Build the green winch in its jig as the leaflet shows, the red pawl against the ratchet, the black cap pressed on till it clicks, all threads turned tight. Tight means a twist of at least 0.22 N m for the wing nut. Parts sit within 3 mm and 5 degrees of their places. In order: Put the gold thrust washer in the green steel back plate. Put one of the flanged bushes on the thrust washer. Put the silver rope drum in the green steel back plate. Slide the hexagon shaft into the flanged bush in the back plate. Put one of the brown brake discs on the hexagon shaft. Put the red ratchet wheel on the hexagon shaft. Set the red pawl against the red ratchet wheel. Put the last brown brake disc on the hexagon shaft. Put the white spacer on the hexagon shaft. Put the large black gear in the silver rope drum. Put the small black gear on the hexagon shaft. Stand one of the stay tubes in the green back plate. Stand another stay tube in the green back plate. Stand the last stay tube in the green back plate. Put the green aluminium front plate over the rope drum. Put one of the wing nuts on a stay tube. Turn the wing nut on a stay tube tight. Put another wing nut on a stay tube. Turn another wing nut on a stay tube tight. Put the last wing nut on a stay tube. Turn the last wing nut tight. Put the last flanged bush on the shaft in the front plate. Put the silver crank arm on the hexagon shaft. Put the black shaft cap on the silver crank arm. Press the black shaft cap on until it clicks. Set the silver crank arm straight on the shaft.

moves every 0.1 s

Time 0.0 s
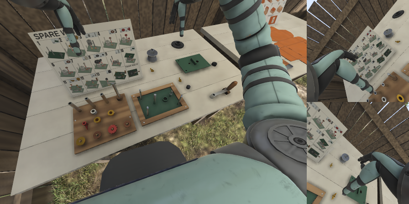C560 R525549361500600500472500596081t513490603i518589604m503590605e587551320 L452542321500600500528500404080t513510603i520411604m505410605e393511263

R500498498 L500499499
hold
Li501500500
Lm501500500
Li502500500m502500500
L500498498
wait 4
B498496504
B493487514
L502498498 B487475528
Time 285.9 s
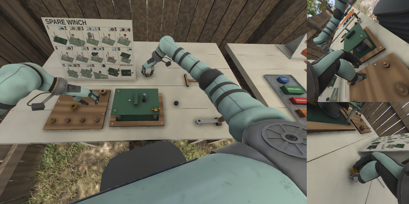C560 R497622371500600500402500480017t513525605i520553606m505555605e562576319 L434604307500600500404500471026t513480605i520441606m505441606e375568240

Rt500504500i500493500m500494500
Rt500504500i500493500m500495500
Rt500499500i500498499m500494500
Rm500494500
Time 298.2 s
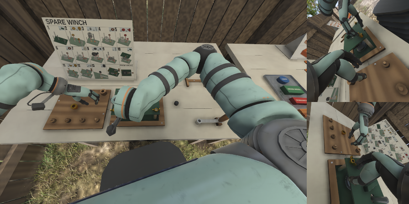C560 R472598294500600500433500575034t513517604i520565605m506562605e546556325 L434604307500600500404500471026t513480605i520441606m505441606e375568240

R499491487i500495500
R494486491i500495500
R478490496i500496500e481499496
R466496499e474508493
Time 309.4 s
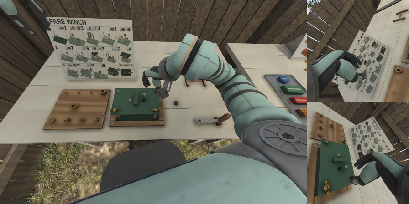C560 R504579311500600499430501571032t513517604i520562605m506562605e575579316 L414543339500600500458500409026t513480605i520441606m505441606e381531257

R523499513e494541477 L494484510501491500500
R529499513501499499500 L491486513501488501500
R537499515 L489492519501485501500
R536499515501499500500e524511483 L487496522501483500500
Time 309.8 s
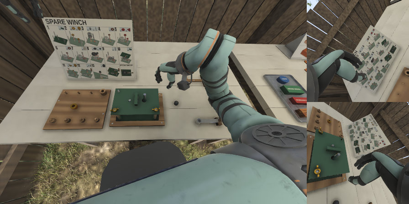C560 R517579318500600500429500570032t513517604i520562605m506562605e579592307 L409538346500600500475500403026t513480605i520441606m505441606e385527261

R528499512e520506487 L486498523500482500500
R517499507500499499500e513502492 L486499522500482501500
R508499503e506500496 L486499521501483501500
Re502500499 L488498518501485500500
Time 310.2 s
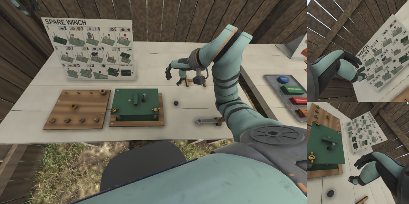C560 R525579322500600500428500569032t513517604i520562605m506562605e585594302 L403538356500600500502500400026t513480605i520441606m505441606e390525267

L491499513501489500500
L495499507501493501500
L498499503
L500499500500499500500
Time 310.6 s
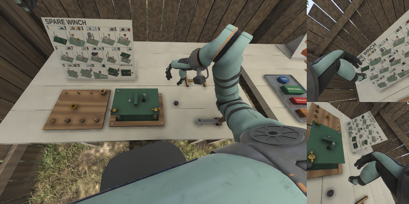C560 R525579322500600500428500569032t513517604i520562605m506562605e586594303 L400537360500600500513500401026t513480605i520441606m505441606e394524270

R500498499 L500499499
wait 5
R500499499
hold
hold
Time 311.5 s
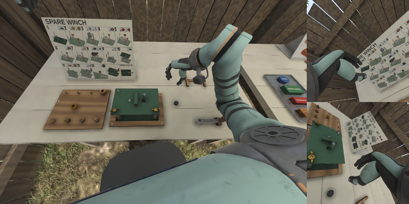C560 R525579322500600500428500569032t513517604i520562605m506562605e586594303 L400538361500600500514500401026t513480605i520441606m505441606e394524271

hold
Re505497500
Re515489501
Re521483501
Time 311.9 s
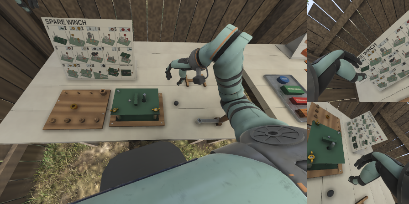C560 R525579322500600500428501569032t513517604i520562605m506562605e589591303 L400538361500600500514500401026t513480605i520441606m505441606e394524271

Re524478500
R500498499e526474500 L500498498
Re525472499
Re516481499
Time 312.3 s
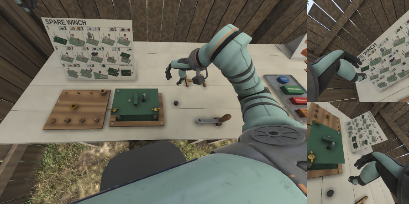C560 R525579322501600500428500569032t513517604i520562605m506562605e601579303 L400538361500600500514500401026t513480605i520441606m505441606e394524271

hold
hold
hold
hold
B498502497
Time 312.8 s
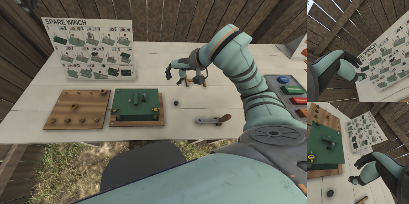C560 R525579322500600500428500569032t513517604i520562605m506562605e602578303 L400538361500600500514500401026t513480605i520441606m505441606e394524270

B495506492
B492510487
B489513483
B486516478
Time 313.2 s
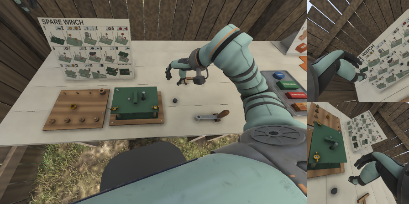C560 R525579321500600500428500569032t513517604i520562605m506562605e602577302 L400538360500600500514500401026t513480605i520441606m505441606e393524270

B483520474
B481524469
B479527465
B476530461
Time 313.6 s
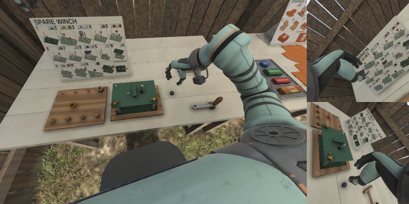C560 R525579322500600500428500569032t513517604i520562605m506562605e602578303 L400538360500600500514500401026t513480605i520441606m505441606e393524270

B473533456
B471536452
B469539449
B467542446
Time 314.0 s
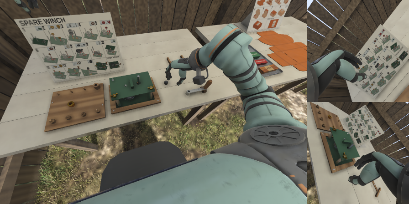C560 R525579322500600500428500569032t513517604i520562605m506562605e602578303 L400537360500600500514500401026t513480605i520441606m505441606e393524270

B465544443
B464547439
B462549436
B460551434
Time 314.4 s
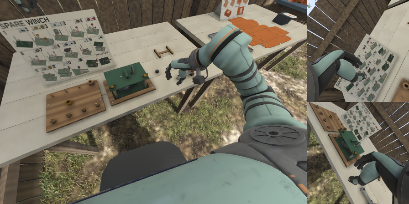C560 R525579322500600500428500569032t513517604i520562605m506562605e602578303 L400538361500600500514500401026t513480605i520441606m505441606e393524270

B460553432
B459555430
B458556428
B457557427
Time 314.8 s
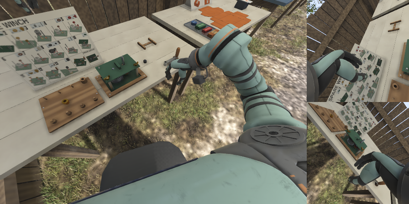C560 R525579322500600500428500569032t513517604i520562605m506562605e602578303 L400538361500600500514500401026t513480605i520441606m505441606e393524271

B456558426
B455559425
B456558425
B456559424
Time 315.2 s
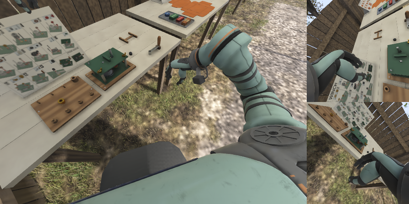C560 R525579322500600500428500569032t513517604i520562605m506562605e602578303 L400537361500600500514500401026t513480605i520441606m505441606e394524271

B456559424
B455559425
B456558426
B457557427
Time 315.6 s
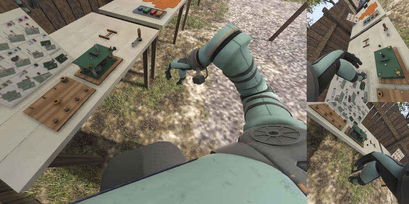C560 R525579322500600500428500569032t513517604i520562605m506562605e602578303 L400538361500600500514500401026t513480605i520441606m505441606e394524271

B458556428
B458555429
B459553432
B460551434
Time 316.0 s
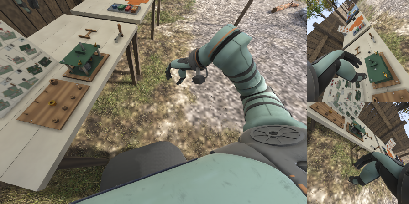C560 R525579322500600500428500569032t513517604i520562605m506562605e602578303 L400538361500600500514500401026t513480605i520441606m505441606e394524271

B462549437
L500499499 B464547439
B466545442
B467542445
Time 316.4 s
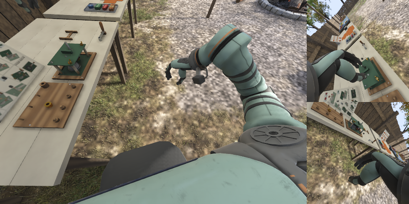C560 R525579322500600500428500569032t513517604i520562605m506562605e602578304 L400538361500600500514500401026t513480605i520441606m505441606e394524271

B469539449
B471536453
B473534456
B476531460
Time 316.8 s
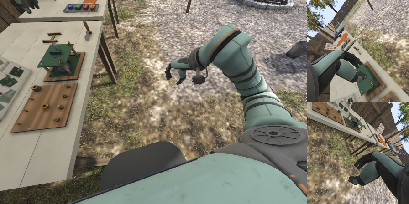C560 R525579322500600500428500569032t513517604i520562605m506562605e602578303 L400538361500600500514500401026t513480605i520441606m505441606e394524271

B478527464
B481523469
B484520474
B486517478
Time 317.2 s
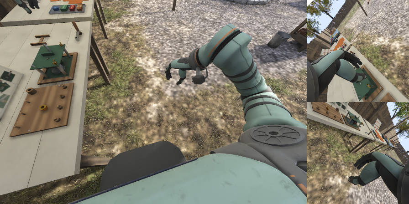C560 R525579322500600500428500569032t513517604i520562605m506562605e602578304 L400538361500600500514500401026t513480605i520441606m505441606e394524271

B489513482
B492510487
B495506492
hold
